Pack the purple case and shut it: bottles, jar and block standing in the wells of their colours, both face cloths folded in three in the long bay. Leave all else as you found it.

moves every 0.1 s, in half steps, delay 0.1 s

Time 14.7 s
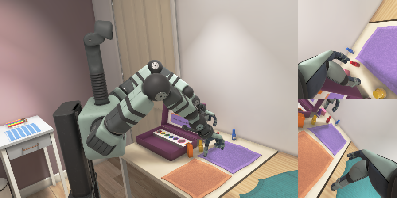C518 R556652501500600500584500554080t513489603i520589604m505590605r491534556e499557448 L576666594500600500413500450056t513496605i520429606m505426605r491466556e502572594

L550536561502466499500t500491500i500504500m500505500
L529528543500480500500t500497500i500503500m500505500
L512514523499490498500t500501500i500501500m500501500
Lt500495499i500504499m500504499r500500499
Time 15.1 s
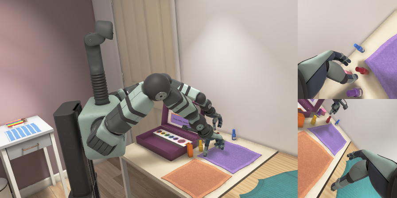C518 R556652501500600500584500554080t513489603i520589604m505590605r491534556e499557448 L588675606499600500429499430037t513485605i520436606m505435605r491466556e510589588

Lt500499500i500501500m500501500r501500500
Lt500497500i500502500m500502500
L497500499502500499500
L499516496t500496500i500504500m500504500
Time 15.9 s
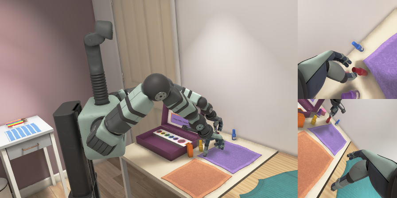C518 R556652501500600500584500554080t513489603i520589604m505590605r491534556e499557448 L589681606500600500430500429027t513481605i520441605m505441605r492466556e511595587

L496524499502500499500t500499500i500501500m500501500r501500500
L496510499t500497500i500501500m500501500
L497502499t500502501i500499501
Li500499500r499500500
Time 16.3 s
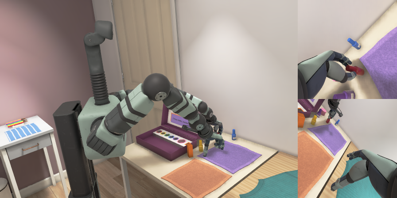C518 R556652501500600500584500554080t513489603i520589604m505590605r491534556e499557448 L589687606500600501430501429023t513478604i520443605m505442605r492466555e512599586

Lt500499500i500501500m500501500r499500500
Lt500495500i500505500m500504500
hold
Lt500496500i500506500m500504500
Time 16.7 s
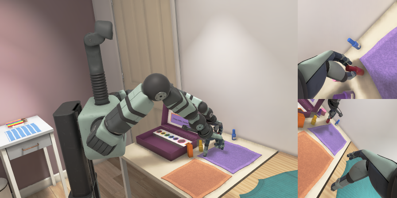C518 R556652501500600500584500554080t513489603i520589604m505590605r491534556e499557448 L589687606500600501430501429019t513476605i520445606m505444605r491466555e512599586

Lt500496500i500506500m500504500
Lt500496500i500506500m500504501
Lt499500500i500501500m500504501
Lm500505500
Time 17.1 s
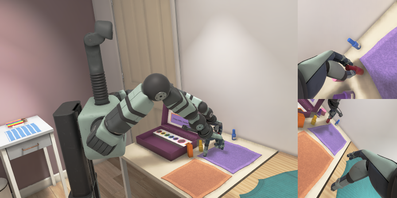C518 R556652501500600500584500554080t513489603i520589604m505590605r491534556e499557448 L589687606500600501430501429012t513474605i520449606m505449606r491466555e512599586

Lt500494499i499505499m500502499
Lt501488497i499508498m500502498r500500498
Lt502486496m500503498
Lt502486496i499508498m500505498r500500497
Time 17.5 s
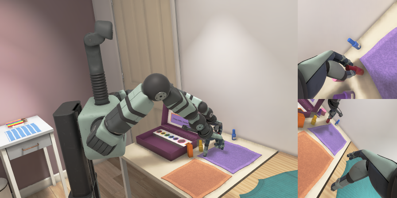C518 R556652501500600500584500554080t513489603i520589604m505590605r491534556e499557448 L589687606500600501430501429010t512473605i521451606m505450605r491466554e512599586

Lt502487496i498508497
Lr500500498
Lr500500498
hold
Lt502486496i498509497m500505497r500500498
Lr500499498
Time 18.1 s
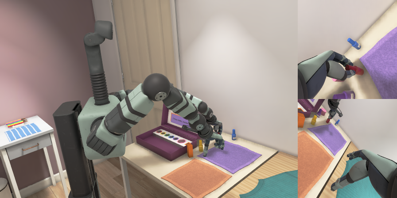C518 R556652501500600500584500554080t513489603i520589604m505590605r491534556e499557448 L589687606500600501430501429010t512473605i520451606m505450605r491466550e512599586

Lr500499498
Lm499506498r500499498
hold
hold
L496498499t503485495r500499499
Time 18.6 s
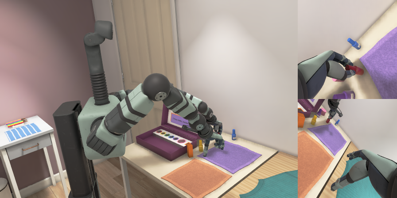C518 R556652501500600500584500554080t513489603i520589604m505590605r491534556e499557448 L589687606500600501430501429010t512473605i520451606m505450605r491465548e512599586

hold
hold
Lt503485495i498510496
hold
L495486497t503484495m500506497
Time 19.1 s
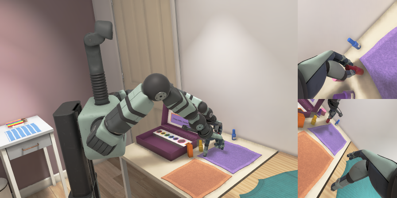C518 R556652501500600500584500554080t513489603i520589604m505590605r491534556e499557448 L589687606500600501430501429010t513473605i520451606m505450605r491464547e512599586

L494464496500502500500
L483440480499506498500
L461428458500512500500
L440426442500518500500
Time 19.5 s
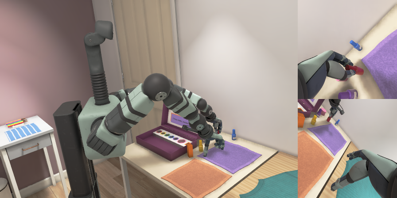C518 R556652501500600500584500554080t513489603i520589604m505590605r491534556e499557448 L587680605500600501428501430009t513473605i521451606m505451605r491464547e511592587

L423432433498522501500
L409442438498522501500e456418525
L401456451498518501500e453432529
L399474477499514503500e454450532
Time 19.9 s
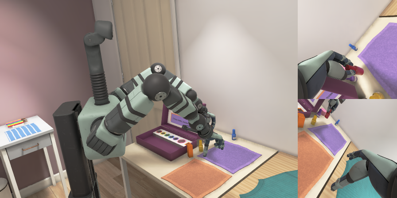C518 R556652501500600500584500554080t513489603i520589604m505590605r491534556e499557448 L572666592501600501419501441009t513473605i521451606m505451605r491464547e502571592

L399494507501508502500e457468542
L402512535500504500500
L407522557498504501500
L412524572499506503500
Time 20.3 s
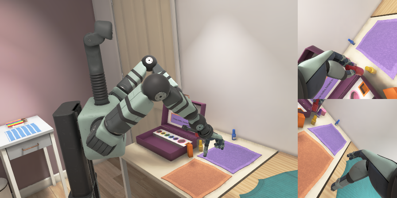C518 R556652501500600500584500554080t513489603i520589604m505590605r491534556e499557448 L551664593501600501415501447009t513473605i521451606m505451605r491464547e492562601

L414522582501508502500
L414520588500510500500
L417518591500510500500
L421516590500512500500
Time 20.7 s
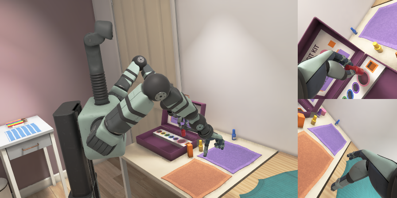C518 R556652501500600500584500554080t513489603i520589604m505590605r491534556e499557448 L530669613500600500412500453009t513473605i521451606m505451605r491464547e468567626

L425514584500514500500e387522553
L427516584501514502500e427490514
L426514593501514502500e466468488
L423514598502514499500e496470482
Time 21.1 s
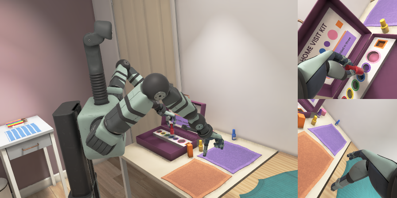C518 R556651502500600500584500554080t513489603i520589604m505590605r491534556e499557448 L516672630500600500408500460009t513473605i521451606m505451605r491464547e452568633

L424514599502514499500e521486487
L431516591502514499500e532504495
L448516566500510500500e527518506
L467514539499506498500e518520509
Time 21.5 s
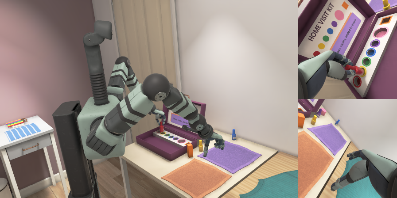C518 R556652501500600500584500554080t513489603i520589604m505590605r491534556e499557448 L501675651500600501404500471009t513473605i521451606m505451605r491464547e454565630

L484506516
hold
hold
hold
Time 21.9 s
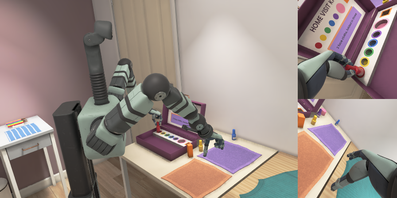C518 R556652501500600500584500554080t513489603i520589604m505590605r491534556e499557448 L497677656500600500404500474009t513473605i521451606m505451605r491464547e456567631

hold
hold
L499498498
L501498497
hold
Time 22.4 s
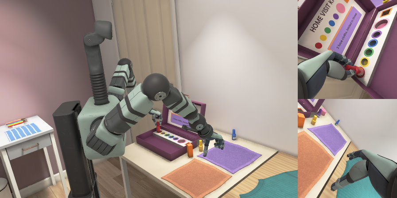C518 R556652501500600500584500554080t513489603i520589604m505590605r491534556e499557448 L497678656500600500404500474009t513473605i521451606m505451605r491464547e456567631

hold
hold
L498496501
L500496506503500501500
L501496510e516500497
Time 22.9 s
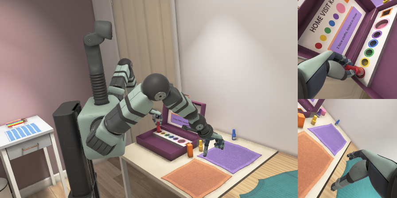C518 R556652501500600500584500554080t513489603i520589604m505590605r491534556e499557448 L497677656500600501404500474009t513473605i521451606m505451605r491464547e456567631

L500498506503500501500e520504496
L499504503e516508499
L497508499e513512502
L497510499e516512503
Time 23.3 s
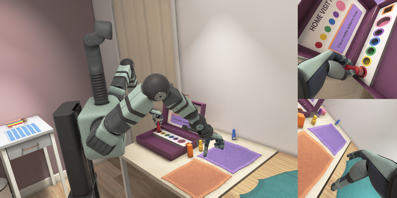C518 R556652501500600500584500554080t513489603i520589604m505590605r491534556e499557448 L498678658499600502404500474009t513473605i521451606m505451605r491464547e460568631

L497510499e516512503
L497508499t502483494i497511496e515512501
L497508497e511512502
L497508497
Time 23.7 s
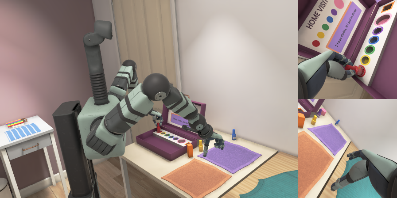C518 R556652501500600500584500554080t513489603i520589604m505590605r491534556e499557448 L497681658499600502404500474010t513473605i520451606m505450605r491464547e462570631

L497510499
L497510499
L497510499
L497508499
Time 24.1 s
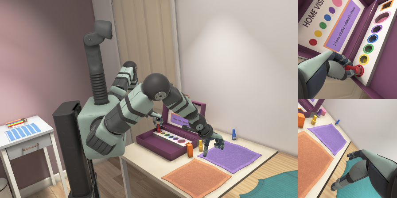C518 R556652501500600500584500554080t513489603i520589604m505590605r491534556e499557448 L497684658499600502403500474010t513473605i520450606m505450605r491464547e462573632

L497508499
L499508498
L497506499
L497498499
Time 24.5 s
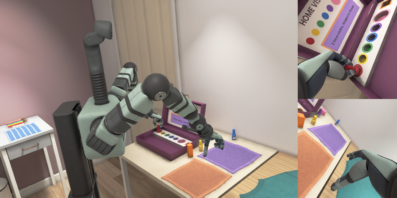C518 R556652501500600500584500554080t513489603i520589604m505590605r491534556e499557448 L498685658499600502403500474010t513473605i520451606m505451605r491464547e462574633

hold
hold
hold
hold
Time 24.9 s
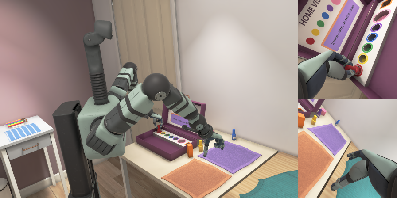C518 R556652501500600500584500554080t513489603i520589604m505590605r491534556e499557448 L498685658499600502403500474010t513473605i520450606m505450605r491464547e462574633

hold
Lt502484495m500505498
Lt501492498i499505498m500502499
L497498497t500501500i500499500m499500500
Lm500499500
L497498499
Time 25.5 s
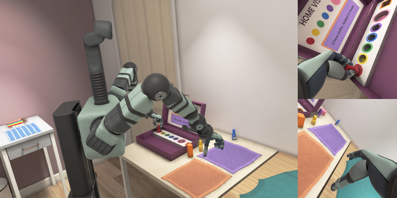C518 R556652501500600500584500554080t513489603i520589604m505590605r491534556e499557448 L497685658499600502403500474013t512474605i520449606m504449605r491464547e462574633

Lt500501500i500499500m500499500
Lt500501500m500498500
Lt500505500i499494500m500494500r500500501
Lt500506500i499491499m501493500r500501504
Lt500504499i500494499m501495500r500502505
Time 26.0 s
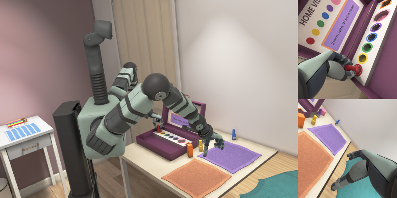C518 R556652501500600500584500554080t513489603i520589604m505590605r491534556e499557448 L497685658499600502403500474020t512477605i519445606m505445605r491464547e462574633

Li501498500r500502506
Li501501500
Lr500500503
L497488499
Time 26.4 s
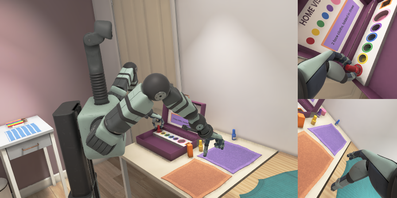C518 R556652501500600500584500554080t513489603i520589604m505590605r491534556e499557448 L497685658499600502403500474026t512480604i520441606m505442605r491467554e462574633

L497474499
L500462494
L505456490i500499500m500499500
L518468473500502500500t500504501i500496500m500496500
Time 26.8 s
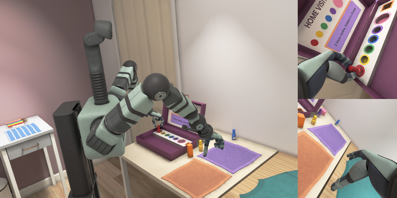C518 R556652501500600500584500554080t513489603i520589604m505590605r491534556e499557448 L497681658499600502403500474026t512480604i520442605m505442605r491466555e463570631

L537486447
L552504423500504500500i500497500
L562514409500506500500
L566514400500508500500
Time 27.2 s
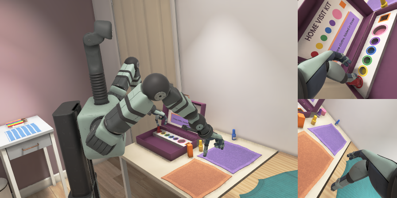C518 R556652501500600500584500554080t513489603i520589604m505590605r491534556e499557448 L507678645499600502403500476033t512483605i520438605m506438605r491466555e470566625

L564508394499508498500
L561498393499508498500
L559488394500510500500
L561480393500510500500
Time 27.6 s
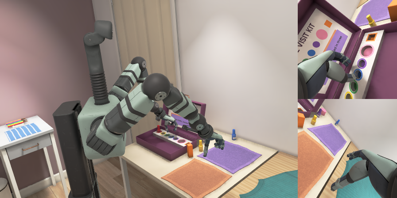C518 R556652501500600500584500554080t513489603i520589604m505590605r491534556e499557448 L520680626500600502402500481033t512484605i520438605m506438605r491466555e478565619

L562474395498508501500
L571474402498506501500
L583474413
L592478429
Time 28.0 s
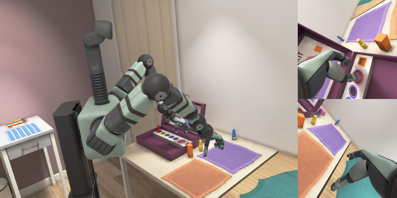C518 R556652501500600500584500554080t513489603i520589604m505590605r491534556e499557448 L536675601500600501401500488034t512484605i520438605m506438605r491466555e492560598

L598482446
L585494463499498498500
L558504478
L530508490
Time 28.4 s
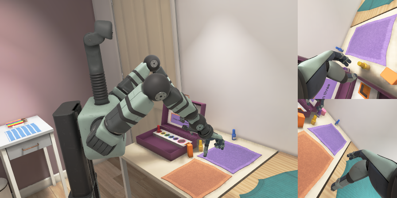C518 R556652501500600500584500554080t513489603i520589604m505590605r491534556e499557448 L556673590500600501401500487034t512484605i520438605m506438605r491466555e499563588

hold
hold
L496498501
L498498501
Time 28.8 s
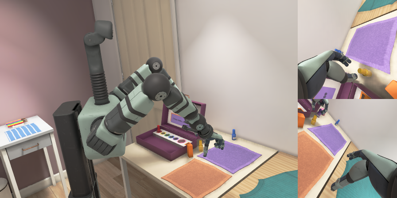C518 R556652501500600500584500554080t513489603i520589604m505590605r491534556e499557448 L558674589500600500401500487034t512484605i520438605m506438605r491466555e499564587

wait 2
L498498501
hold
L498498501
hold
L497504499t500496500i500503500m500502500
L496520493t501495499i500501500m500501500
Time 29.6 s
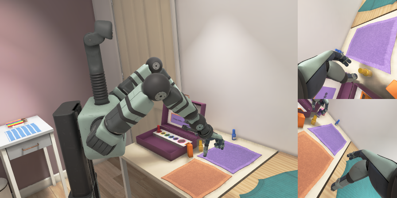C518 R556652501500600500584500554080t513489603i520589604m505590605r491534556e499557448 L558674590500600500401500487034t512484605i520438605m506438605r491466555e499564587

L494538489498498501500t501491498i500503499m500503499
L495546491t500499500i500502500m500502500
L497544497500500500500t500499500m500501500
L497536499t500495499i499503500m500503499r500500499
